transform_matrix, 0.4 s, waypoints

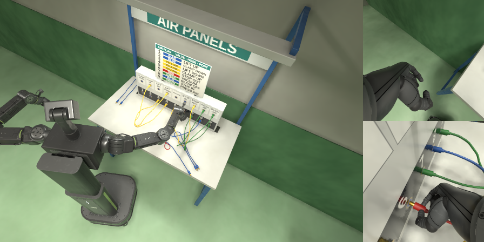R 607 -561 863, 66 28 -70, -30 -76 -58, 5, tips 14 25 91, 15 46 93, 5 38 53, -8 37 46, -18 35 42. L 392 374 1046, 10 -62 -78, -65 -64 42, 14, tips 14 -21 90, 14 -58 91, 5 -37 62, -8 -34 56, -18 -33 50. Base. Camera -429 -528 2212, 58 -2 -81, 10 -99 10
right matrix: 0.692 -0.297 0.657 0.607 -0.592 -0.755 0.282 -0.561 0.413 -0.584 -0.699 0.863; gripper: 0.005; thumb: 0.014 0.025 0.091; index: 0.015 0.046 0.093; middle: 0.005 0.038 0.053; ring: -0.008 0.037 0.046; little: -0.018 0.035 0.042
left matrix: 0.756 -0.647 0.098 0.392 -0.465 -0.636 -0.615 0.374 0.461 0.420 -0.782 1.046; gripper: 0.014; thumb: 0.014 -0.021 0.090; index: 0.014 -0.058 0.091; middle: 0.005 -0.037 0.062; ring: -0.008 -0.034 0.056; little: -0.018 -0.033 0.050
base: 0.000 0.000 0.000

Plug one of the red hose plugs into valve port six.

right matrix: 0.692 -0.298 0.658 0.610 -0.593 -0.755 0.282 -0.565 0.413 -0.585 -0.698 0.867; gripper: 0.000; thumb: 0.018 0.048 0.076; index: 0.021 0.023 0.073
left matrix: 0.756 -0.647 0.098 0.392 -0.465 -0.636 -0.616 0.374 0.461 0.420 -0.782 1.046; thumb: 0.014 -0.020 0.091; index: 0.014 -0.059 0.092
